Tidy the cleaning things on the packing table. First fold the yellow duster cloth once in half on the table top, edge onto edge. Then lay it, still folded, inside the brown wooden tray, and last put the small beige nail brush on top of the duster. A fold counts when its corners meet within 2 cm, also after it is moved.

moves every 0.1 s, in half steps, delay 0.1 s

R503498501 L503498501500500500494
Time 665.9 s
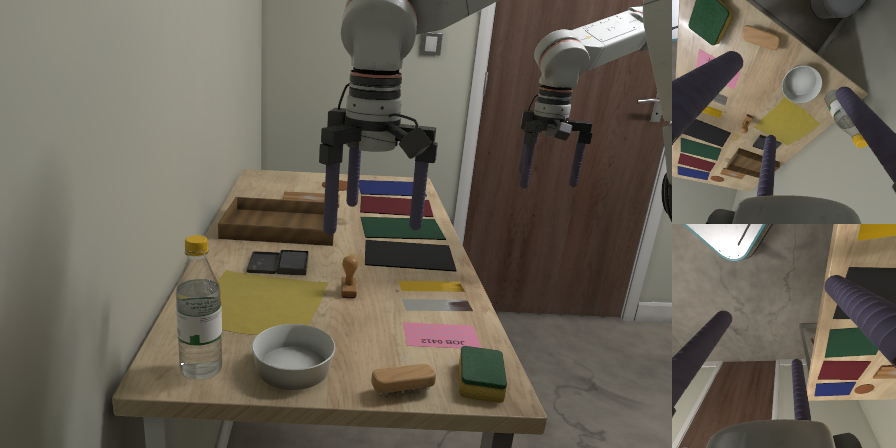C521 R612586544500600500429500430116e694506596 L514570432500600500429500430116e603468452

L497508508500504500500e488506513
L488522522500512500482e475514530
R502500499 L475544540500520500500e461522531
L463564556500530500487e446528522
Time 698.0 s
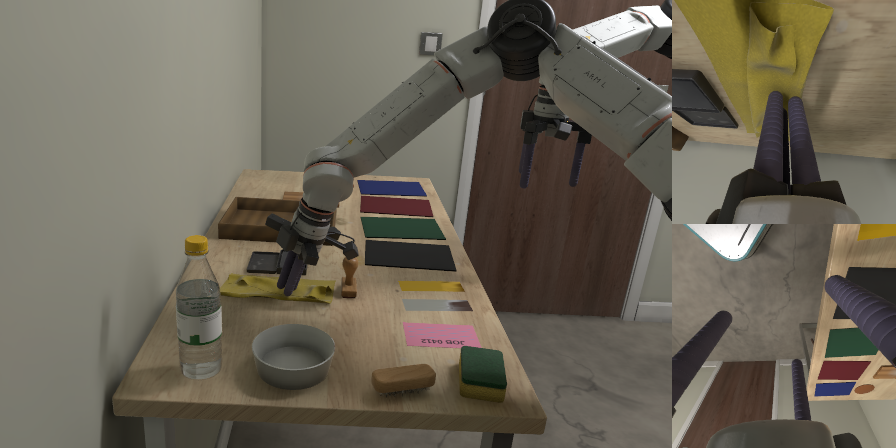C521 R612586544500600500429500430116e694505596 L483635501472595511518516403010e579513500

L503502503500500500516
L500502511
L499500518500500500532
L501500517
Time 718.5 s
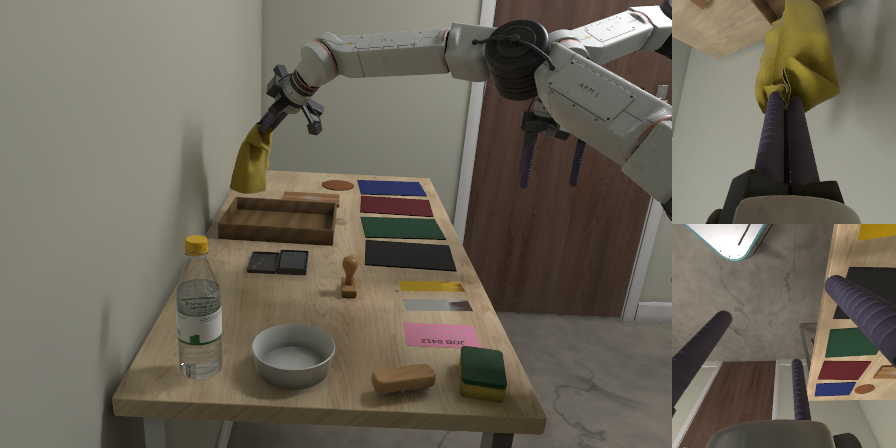C521 R612586544500600500429500430116e694505596 L464573588447570547453523414008e582520507

L577494507451562512500e506496504
L577494507451568512500e504500500
L574496506453570513500e504500500
L570496506459574515500
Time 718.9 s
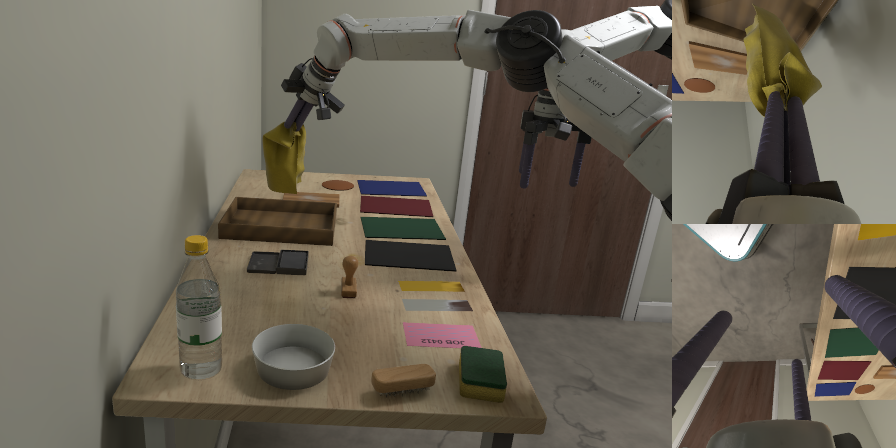C521 R612586545500600500429500430116e694505596 L482572591462584539415484450008e588516508

L562498503465576519500e510480494
L553500502469576524500e508468484
L542500502473574528500e498462475
L530500500478572531500e491462467
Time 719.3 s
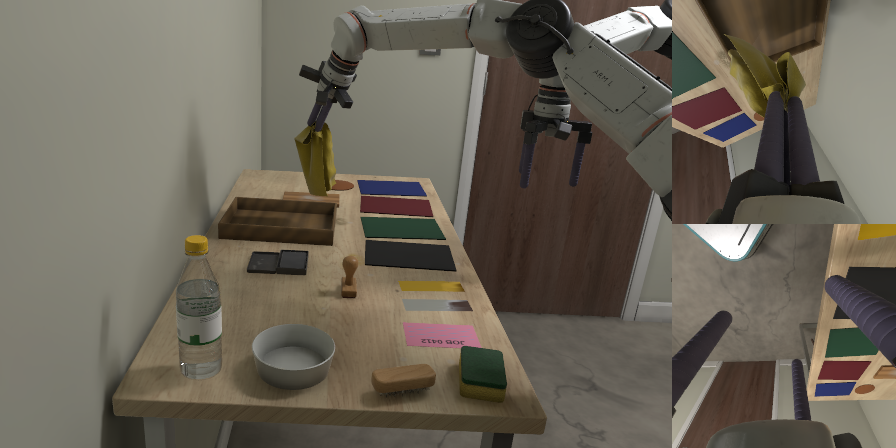C521 R612586545500600500429500430116e694505596 L494572592468588535408462511008e591507505

L516502498484566535500e486462460
L507504497487560538500e479464455
L504502498489558541500e480468456
L502502499490556543500
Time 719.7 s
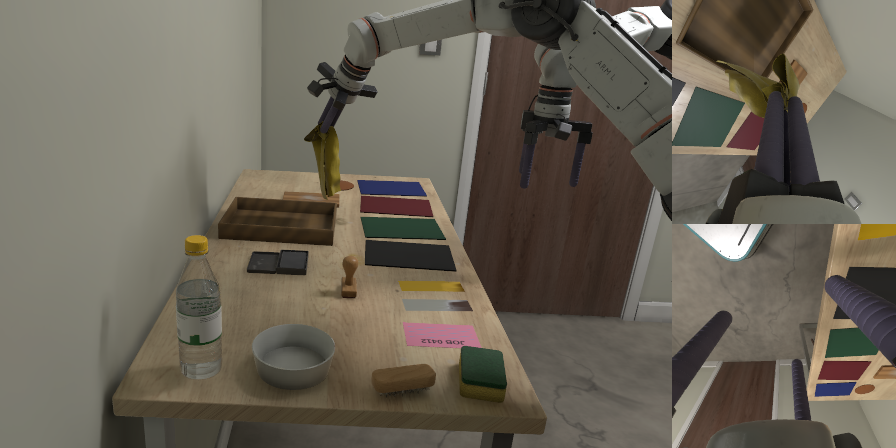C521 R612586545500600500429500430116e694506596 L497573592464584540433447552008e589500498

L502504499491550542500
L503506497493542542500
L503506497494536539500
L502506499496530536500
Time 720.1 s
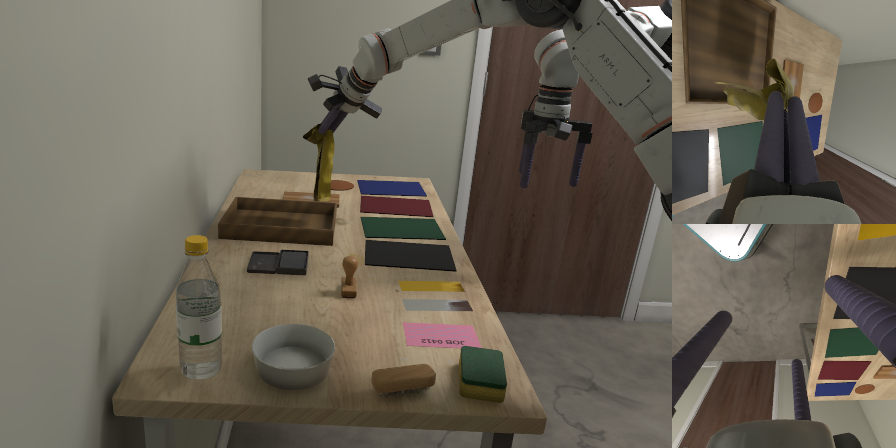C521 R612586545500600500429500430116e694506596 L498575592455573552483436575008e588492489

L501504497496518523500
L501500497499506509500
hold
hold
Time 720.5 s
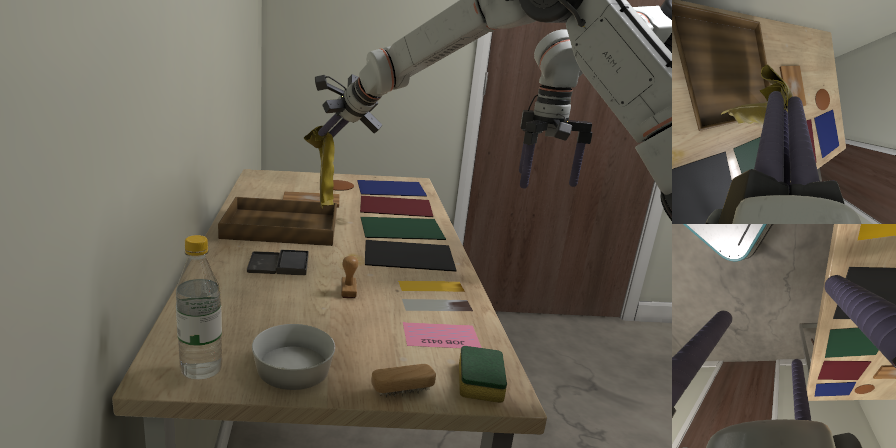C521 R612586545500600500429500430116e694505596 L498576592451567556501436577008e588492488

hold
hold
hold
L500496500
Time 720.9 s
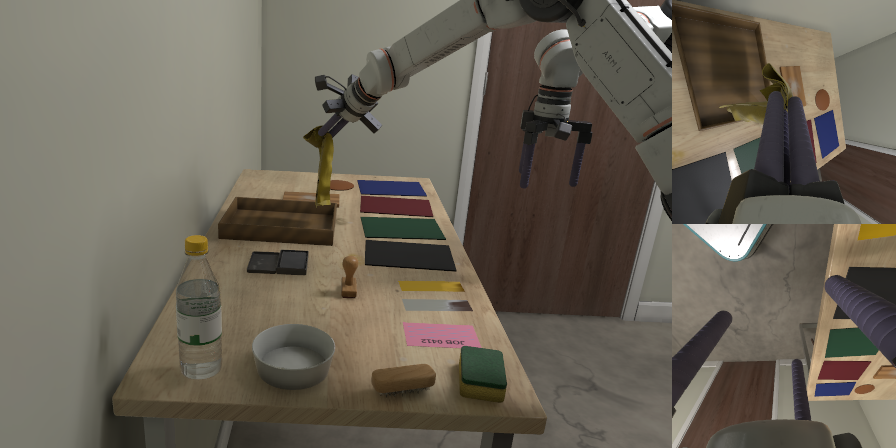C521 R612586544500600500429500430116e694505596 L498575592451567556500436577008e588492488

hold
hold
hold
hold
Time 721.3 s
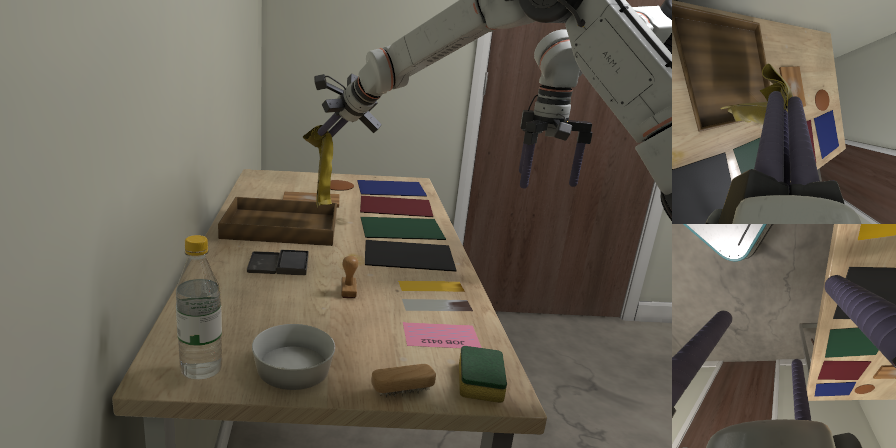C521 R612586545500600500429500430116e694505596 L497575592451567556500436577008e588492488

hold
hold
hold
hold
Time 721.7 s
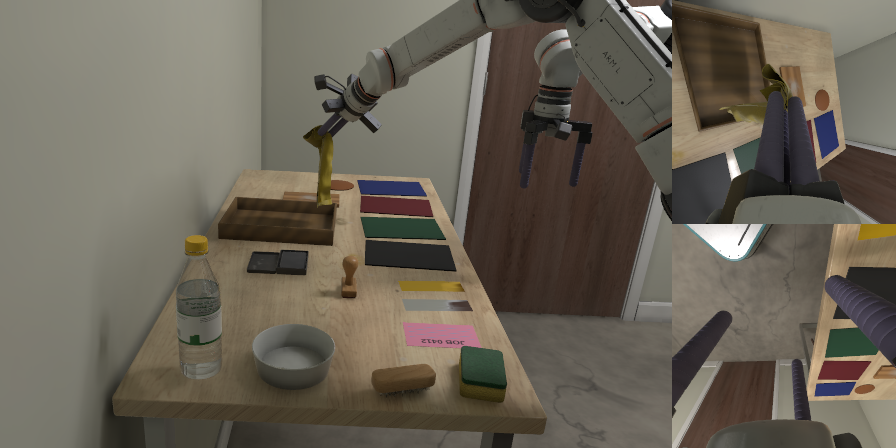C521 R612586545500600500429500430116e694505596 L497575592451567556500436577008e588492488

hold
hold
hold
hold
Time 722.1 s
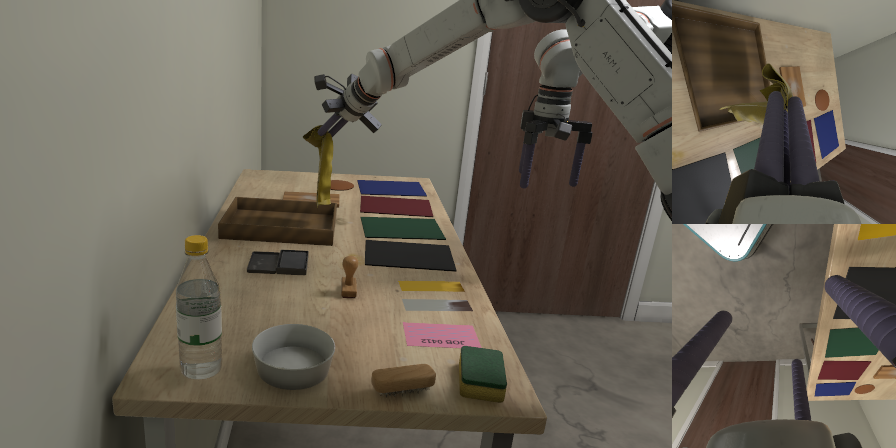C521 R612586545500600500429500430116e694505596 L497575592451567556500436577008e588492488

hold
hold
hold
L491510499
L480526499498502501500
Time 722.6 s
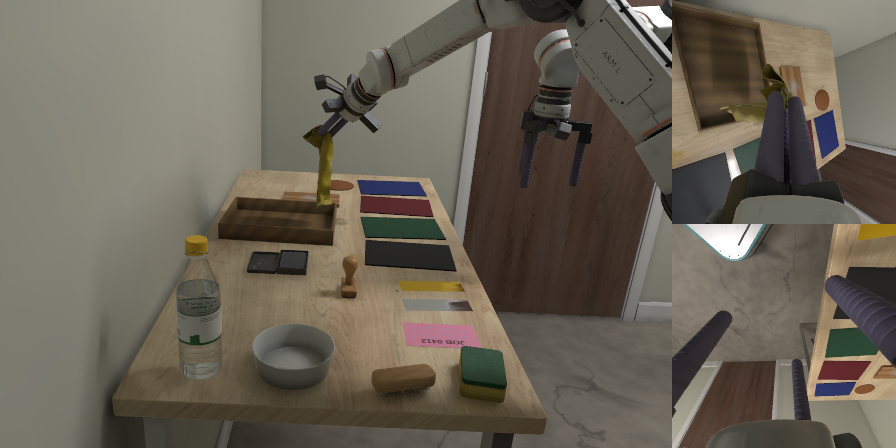C521 R612586545500600500429500430116e694505596 L497575592451567556500436577008e588492488

L478544500
L478552500501500502500
L474556495499498503500
L466556490497498503500
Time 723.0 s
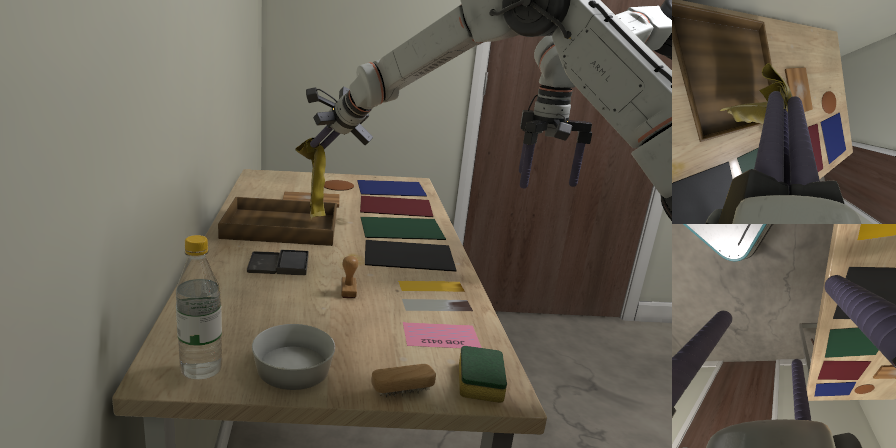C521 R612586545500600500429500430116e694505596 L492584593451567556501437577008e583498491

L457554490497498503500
L450554488498498505500
L447554487498498505500
L445554486497498503500
